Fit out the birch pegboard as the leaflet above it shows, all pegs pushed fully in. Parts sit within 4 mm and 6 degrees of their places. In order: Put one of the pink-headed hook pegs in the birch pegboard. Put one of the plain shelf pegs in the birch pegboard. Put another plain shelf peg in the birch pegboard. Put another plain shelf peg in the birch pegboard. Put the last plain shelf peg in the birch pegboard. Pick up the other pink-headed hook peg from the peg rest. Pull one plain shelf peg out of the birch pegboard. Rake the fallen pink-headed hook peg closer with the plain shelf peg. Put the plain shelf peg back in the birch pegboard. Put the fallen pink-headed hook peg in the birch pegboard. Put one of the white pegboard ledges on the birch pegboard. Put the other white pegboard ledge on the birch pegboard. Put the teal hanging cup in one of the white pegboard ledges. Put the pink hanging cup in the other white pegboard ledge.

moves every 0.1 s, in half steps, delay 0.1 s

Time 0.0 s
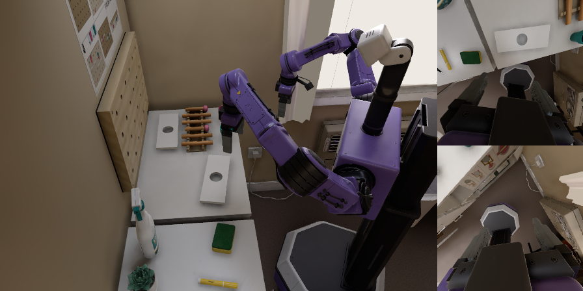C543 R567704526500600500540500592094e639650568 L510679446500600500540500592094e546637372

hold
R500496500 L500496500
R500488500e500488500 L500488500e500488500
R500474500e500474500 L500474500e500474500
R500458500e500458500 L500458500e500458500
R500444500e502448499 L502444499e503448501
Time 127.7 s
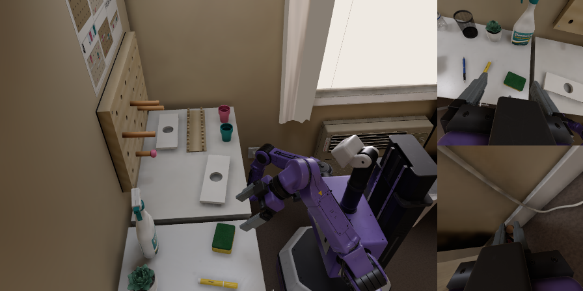C543 R534903592485557581576559472018e556788545 L513695386429571496494500600094e597717350

R503512497
R501510499
R501510499
R499510499
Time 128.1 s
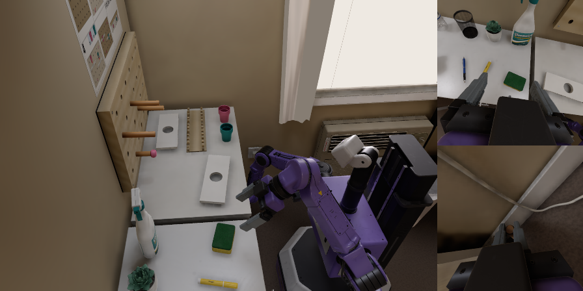C543 R535905592488557582574559469018e556791544 L513695386429571496494500600094e597717350

R500510500
hold
hold
hold
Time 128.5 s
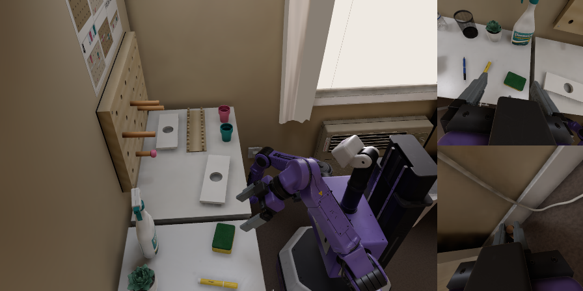C543 R535906592488556582574560470018e556792544 L513695386429570496494500600094e597717350

R501488499499504499500
R503474494499508499500
R507466490497516503500
R510468487496522507500
R516482485491530511500
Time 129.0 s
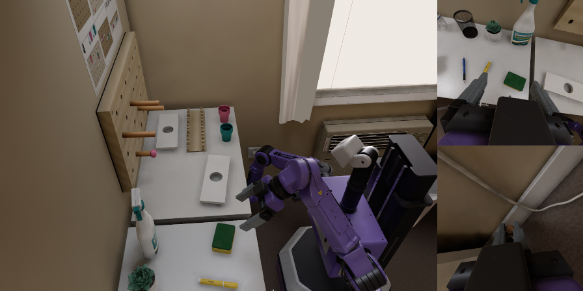C543 R535903591491557582573560466018e556789545 L513696386429571496494500600094e597717350

R520492480487536515500
R522500476486540520500
R523502475484542521500
R526504472483542522500
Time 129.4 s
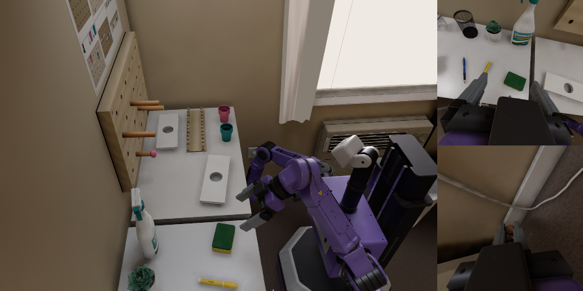C543 R538901587503562578558563448018e559785549 L513695386429571496494500600094e597717350

R527504471483542522500
R530504471483542522500
R527504471484544521500
R524504476484544521500
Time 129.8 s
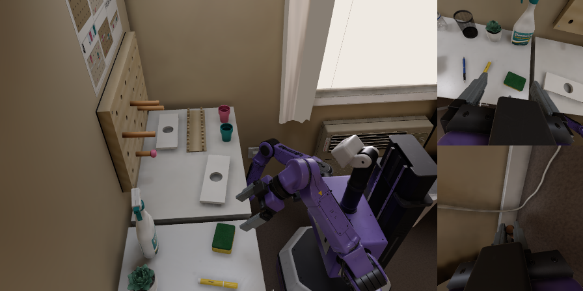C543 R542901583511569571537563432018e562784552 L513696386429571496494500600094e597717350

R520504483484542521500
R514502492486538520500
R511500497487534518500
R506500500486534517500
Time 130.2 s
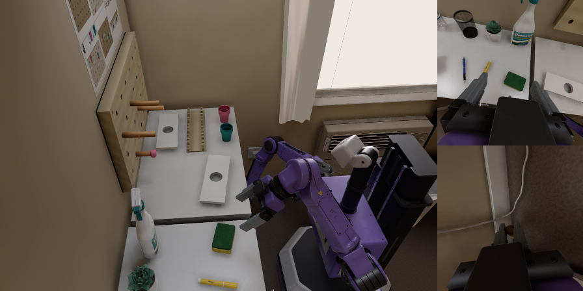C543 R546902580519578560509559420018e569783559 L513695386429571496494500600094e597717350

R506500500484536518500
R503500500486538520500
R500500497486538520500
R499500496487536518500
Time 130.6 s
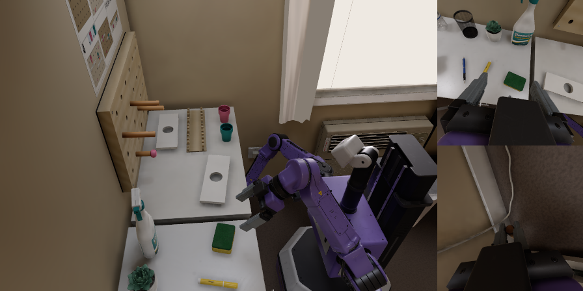C543 R547902580522585549486552416018e576782563 L513695386429571496494500600094e597717350

R497500494487534518500
R496498493487534518500
R494498491486536520500
R492496489486538520500
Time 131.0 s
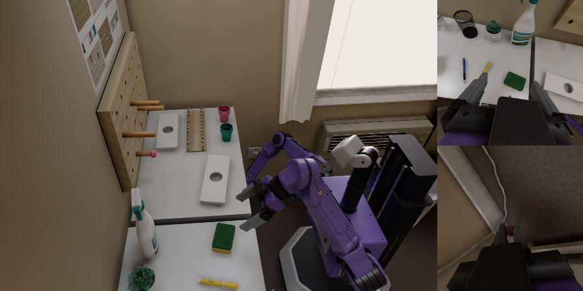C543 R546902579521589539467544417018e580782565 L513696386429571496494500600094e597717350

R490496484484538521500
R489496483484536518500
R489496483486534517500
R485496484486536517500
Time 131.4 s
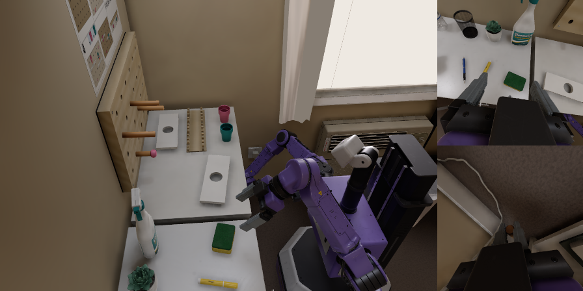C543 R545901576518595527445532423018e586783568 L513696386429571496494500600094e597717350

R479496487486538520500
R472494494484540521500
R466492502484540521500
R465492507486540520500
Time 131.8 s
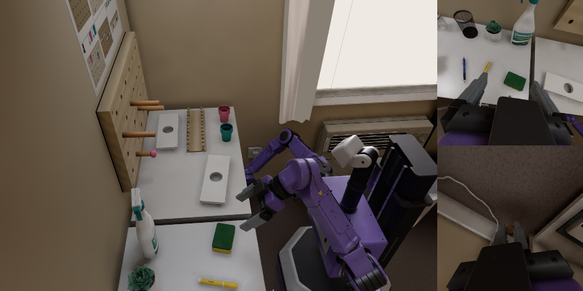C543 R541901574511598514425518437018e590783569 L513695386429571496494500600094e597717350

R466492508487536518500
R472494508490528515500
R479496507491520511500
R487498504496512507500
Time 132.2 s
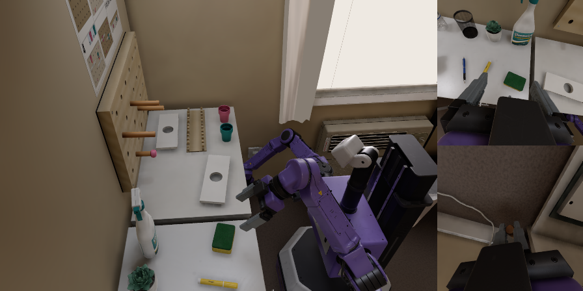C543 R536900575504600506413507451018e591783570 L513696386429571496494500600094e597717350

hold
hold
hold
R506500500503494497500
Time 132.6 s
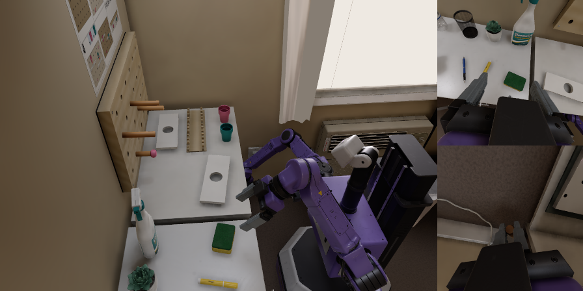C543 R534899576501600504411503455018e592784570 L513695386429571496494500600094e597717350

R510502499506488494500
R517504497511480492500
R523506497516472487500
R527508499519466485500
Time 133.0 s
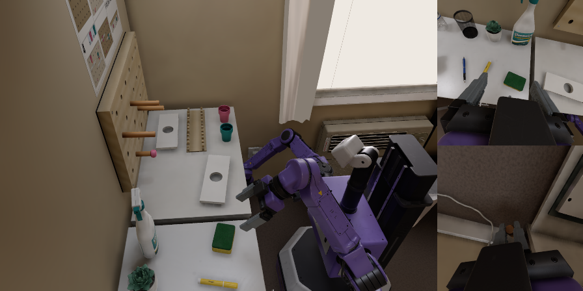C543 R537900576505599510415509448018e591783570 L513695386429571496494500600094e597717350

R527508499520462483500
R525508500521460482500
R520508503521460482500
R516506504520462483500
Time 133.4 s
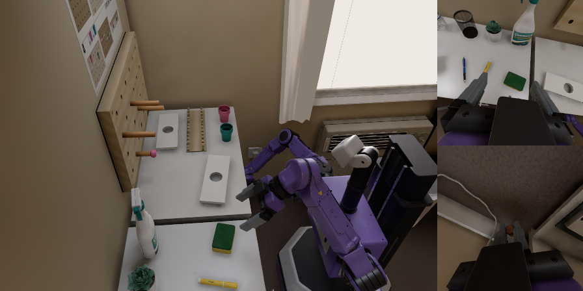C543 R541901576510597521428522434018e589783569 L513695386429571495494500600094e597717350

R511504506519466485500
R510504507519466485500
R506504509520466483500
R506504509520462483500
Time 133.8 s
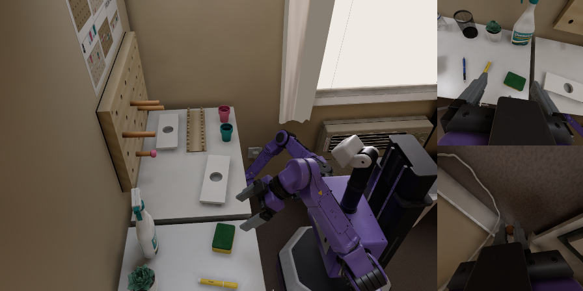C543 R543902577514592536448537423018e582782566 L513695386429571495494500600094e597717350

R503502509520462483500
R501502510520464483500
R500500511520468486500
R498500513520466486500
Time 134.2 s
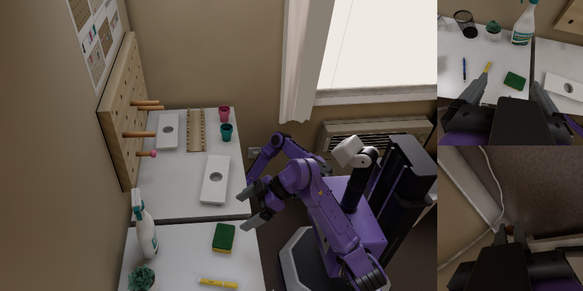C543 R543903578514586549469550419018e576782563 L513695386429571495494500600094e597717350

R497500514519464485500
R493500515520462483500
R491498520521460482500
R490498521523458483500
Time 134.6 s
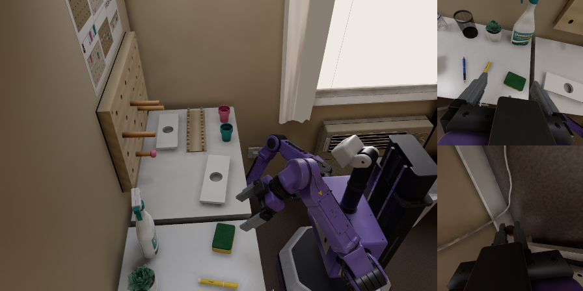C543 R543903581510580559488560421018e572783560 L513695386429571495494500600094e597717350

R488496522523458483500
R486498522521456485500
R486498525520456486500
R487498530516454490500
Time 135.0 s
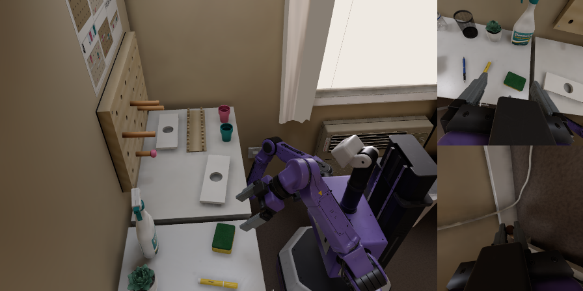C543 R540902585500570571516570431018e565784555 L513696386429571496494500600094e597717350

R487498532513452493500
R487498532513452496500
R485498531513452496500
R483498528516454496500
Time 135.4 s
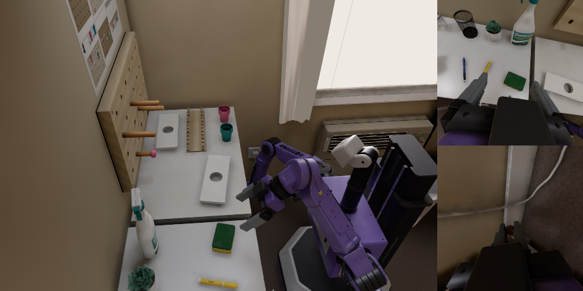C543 R538902590485566574534573441018e564784554 L513695386429571496494500600094e597717350

R479498524516456496500e497514497
R474500519511464497500
R472500517507474499500
R467500512499484501500
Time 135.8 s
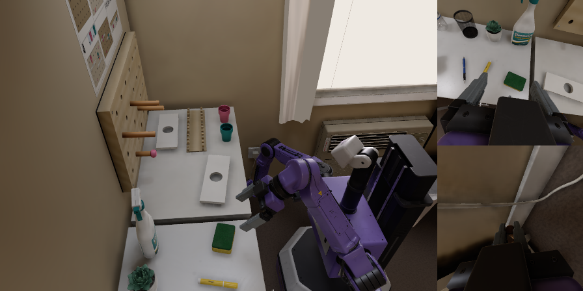C543 R535902594469561573548576457018e564786554 L513696386429571496494500600094e597717351

R466502508490494501500
R466502505483502503500
R466504505477506503500
R467504504477506503500
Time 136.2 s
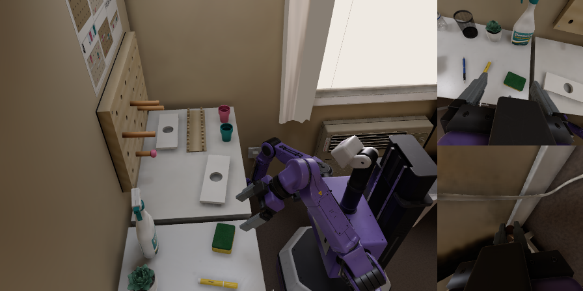C543 R529903595466565568549574453018e566785555 L513695386429571496494500600094e597717351

R469506505482504501500
R473508504486500500500
R479512504489500500500
R484512501
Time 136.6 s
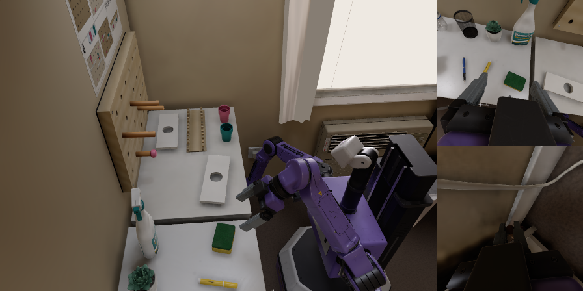C543 R524904596467571562548569446018e567785557 L513695386429571496494500600094e597717351

R492512500496500501500
R496512499
R501512499
R504508499500500500500
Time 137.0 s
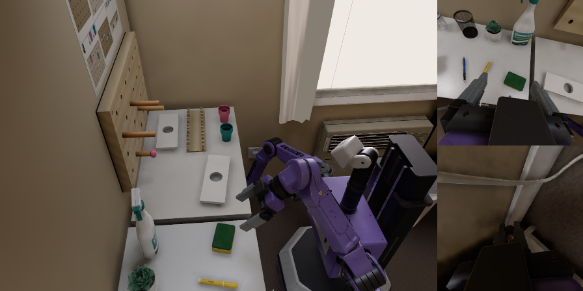C543 R523906596466572560547568445018e567786556 L513695386429571496494500600094e597717351

R507504499500502500500
hold
hold
hold
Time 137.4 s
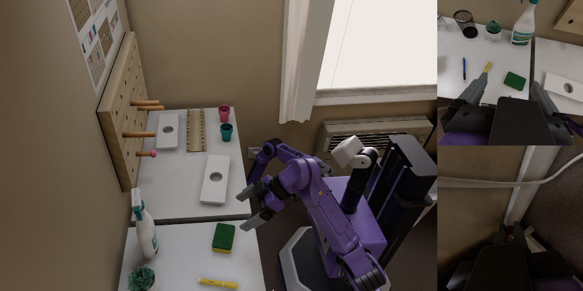C543 R524907596467572561547568444018e567787556 L513695386429571496494500600094e597717351

hold
R504500499503500500500
R507500499504500499500
R511500497506500500500
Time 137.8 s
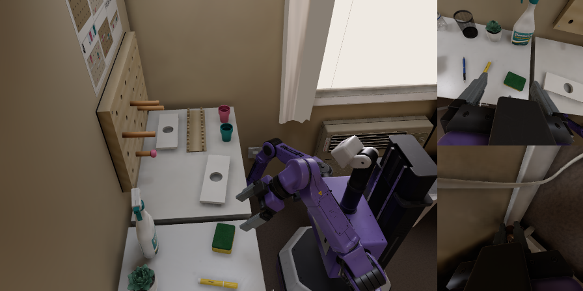C543 R524907596467572561547569445018e567787556 L513695386429571496494500600094e597717351

R511498497506500500500
R511498497506500500500
R510498499506498500500
R507500499
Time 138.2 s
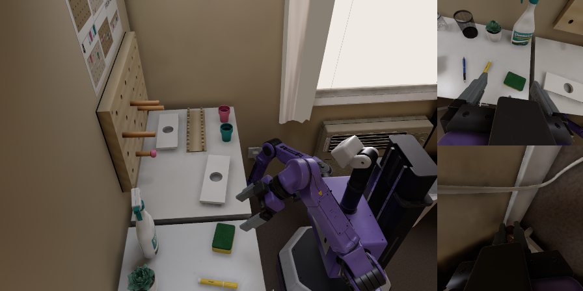C543 R526907596467570564547571447018e566788556 L513695386429571496494500600094e597717351

hold
R501502499501500499500
hold
hold
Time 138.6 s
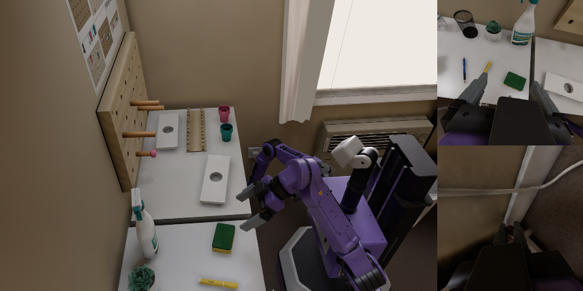C543 R526907595466569564547572448018e566788555 L513695386429571496494500600094e597717351

hold
R504500499501500499500
R507500499503500497500
R510500499506498497500
R508500500506498497500
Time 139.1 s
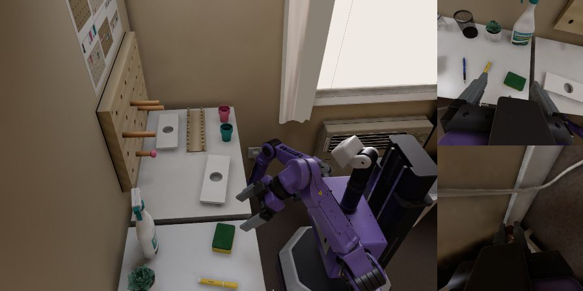C543 R527907595466568565547572449018e566788555 L513696386429571496494500600094e597717351

hold
hold
R503502500
hold
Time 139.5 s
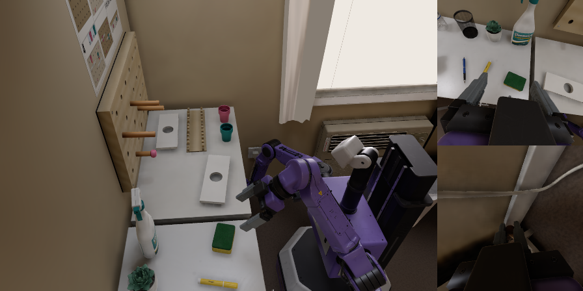C543 R528907595465566566547573451018e565788555 L513695386429571496494500600094e597717351

hold
R506502500503500497500
R508502500506498497500
R510500499507498496500
R510500499507498496500
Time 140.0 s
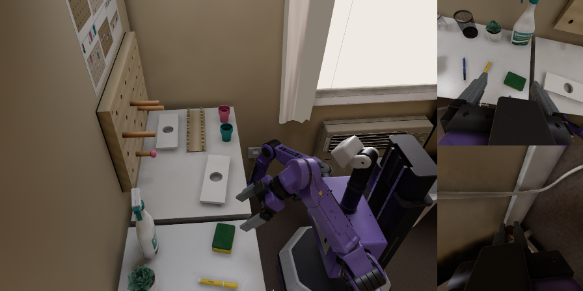C543 R528907595465565567547574453018e565789554 L513695386429571496494500600094e597717351

hold
hold
hold
hold
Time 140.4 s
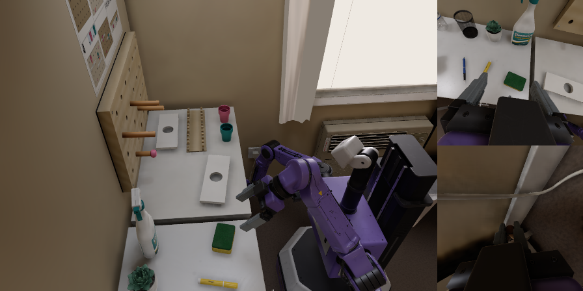C543 R529906595465563569548575455018e564789554 L513695386429571496494500600094e597717351

R506502500503498497500
R508502500506498497500
R510502499507496496500
R510502499507498496500
hold
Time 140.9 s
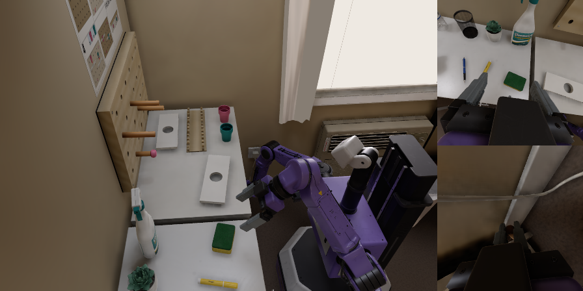C543 R530906595464561570549577458018e563790553 L513695386429571496494500600094e597717351

hold
R504502499501500496500
hold
hold
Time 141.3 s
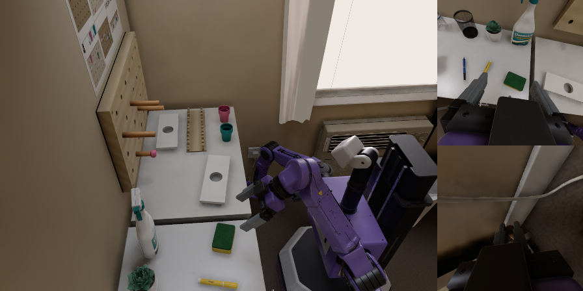C543 R531906595464560571549577460018e563790552 L513695386429570496494500600094e597717351

hold
R500504500
R496502501496500496500
R490502501494500494500
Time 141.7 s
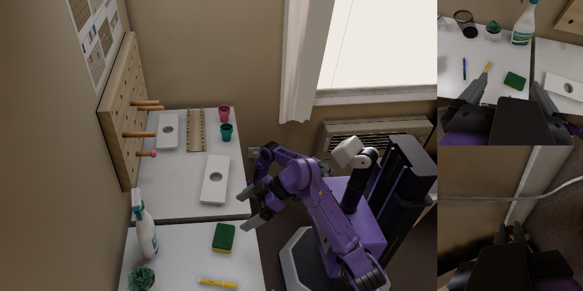C543 R531906595464560572549578460018e563790552 L513695386429570496494500600094e597717351

R486500503492500494500
R484500504493500496500
R484502504492502497500
R484502504492502500500
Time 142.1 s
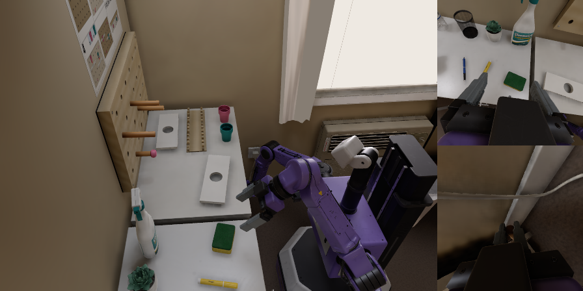C543 R529906595465563569550575457018e564789553 L513695386429571496494500600094e597717351

R482502504492500500500
R483502505493500501500
R484504504496498504500
R484508504498496510500
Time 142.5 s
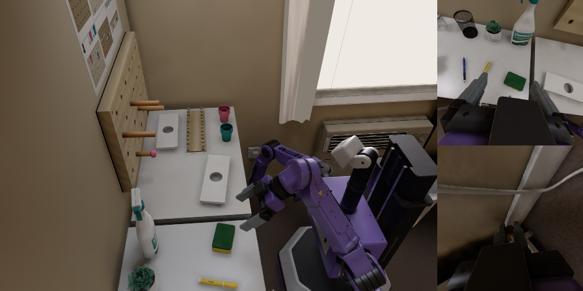C543 R526907596465566567550573454018e565789554 L513695386429571496494500600094e597717351

R487514504505494517500
R489518503514492523500
R491522503522488529500
R492524500527486530500
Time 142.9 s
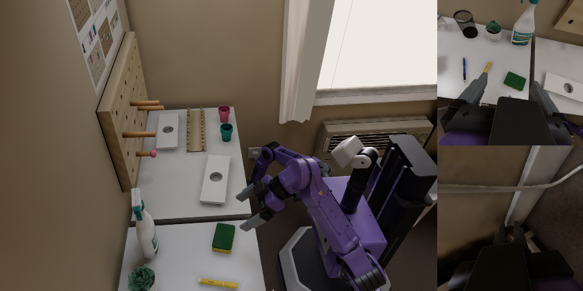C543 R524909597457560568545579458018e564796552 L513695386429571496494500600094e597717351

R493526499529486530500
R494524497531488529500
R497522497529490524500
R499518496525492520500
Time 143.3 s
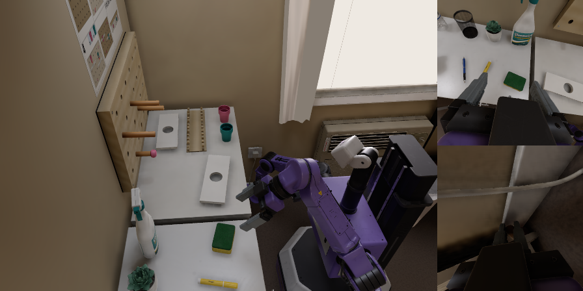C543 R523913597444540573533591476018e563810544 L513695386429571496494500600094e597717351

R500516497520494514500
R500514497515496513500
R501512499511498511500
R503512497508498509500
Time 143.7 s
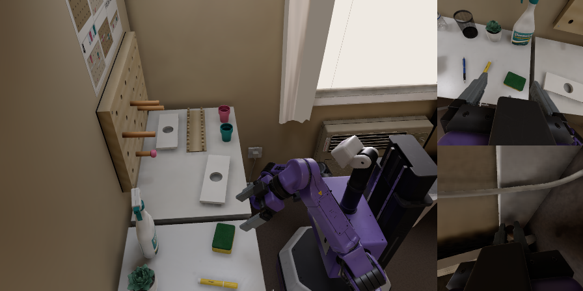C543 R522916597438526574525596487018e566821538 L513695386429571496494500600094e597717351

R501508499506500506500
hold
R500500500
hold
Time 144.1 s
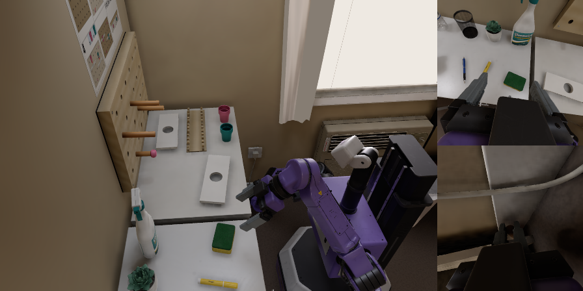C543 R523917597437522575522597490018e568824537 L513695386429571496494500600094e597717351

hold
hold
R504502499
R509504497501500501500
R513506499
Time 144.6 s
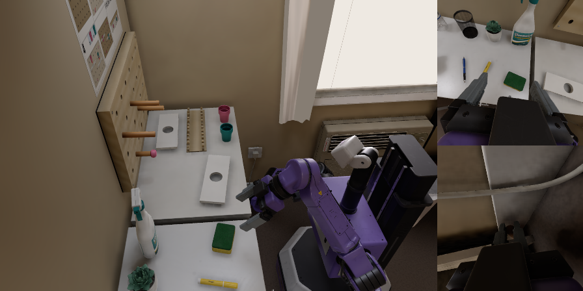C543 R523917597438522575522597490018e568824537 L513695386429571496494500600094e597717351

R516504499
R517502500500502500500
R517502500
R518502502
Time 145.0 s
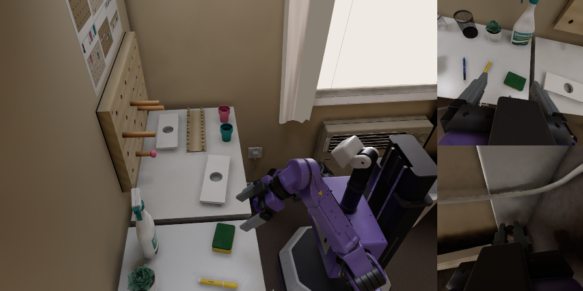C543 R526917596437520575520598491018e569825536 L513695386429571496494500600094e597717351

R518502502
hold
hold
hold
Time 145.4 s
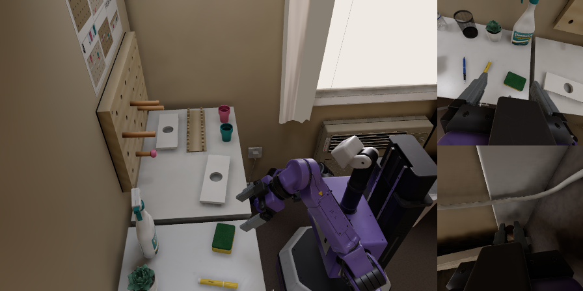C543 R528917596438520576520598491018e569825537 L513695386429570496494500600094e597717351

hold
R509502497499502496500
R514502497
R518502496499504496500
R518502496
